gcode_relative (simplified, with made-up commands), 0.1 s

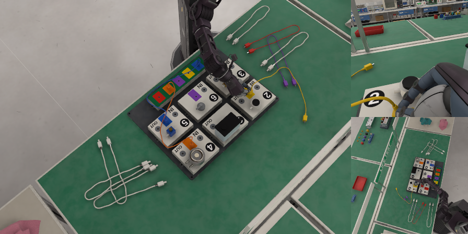R -9 -610 76, 72 -1 -69, 0 -100 1, 0, tips 15 31 104, 17 38 102, 5 37 55, -8 33 50, -17 33 45. Base. Camera -420 -1349 1486, 5 44 -90, 97 -22 -5

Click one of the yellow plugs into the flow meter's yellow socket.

G91 G1 X0.1 Y-0.6 Z0.5
M100 (thumb) -0.9 -1.0 0.1
M100 (index) -0.6 1.2 0.3
M100 (middle) 0.0 1.0 -1.5
M100 (little) -0.2 1.1 -0.7
